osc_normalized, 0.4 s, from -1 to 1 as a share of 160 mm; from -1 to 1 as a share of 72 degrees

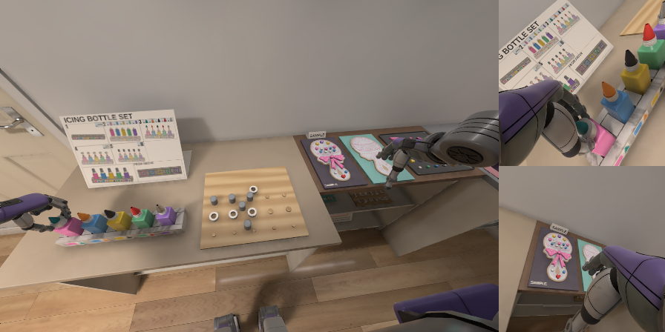R 332 -450 1062, 0 0 -100, 88 -48 0, 96, tips 15 -12 123, 21 106 124, 4 106 125, -13 107 122. L 386 535 937, 0 0 -100, -89 45 0, 27, tips 15 -22 124, 24 -64 126, 6 -64 125, -10 -43 56. Base. Camera 84 -12 1430, 65 -10 -75, -15 -99 0

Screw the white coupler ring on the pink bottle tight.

[0.000, 0.000, 0.000, 0.000, 0.000, 0.000, -1.00, 0.000, 0.000, 0.000, 0.000, 0.000, 0.000, 0.000, 0.000, 0.000, 0.000, 0.000, 0.000, 0.000, 0.003, -0.003, -0.004, 0.001, -0.461, 0.76, 0.000, 0.000, 0.000, 0.000, 0.000, 0.000, 0.000, 0.000, 0.000, 0.000, 0.000, 0.000, 0.000, 0.000, 0.000]
